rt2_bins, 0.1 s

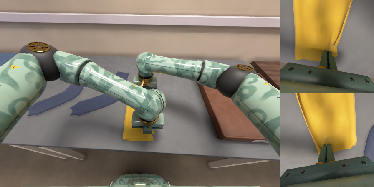R 532 -23 18, -1 0 -100, 6 100 0, 2. L 340 -27 20, 0 0 -100, -5 -100 0, 3. Base. Head 0 52. Camera 175 0 487, 62 0 -79, 0 -100 0

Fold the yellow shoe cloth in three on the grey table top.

0 126 127 125 128 128 128 255 126 129 125 128 128 128 242 128 128 128 128 128
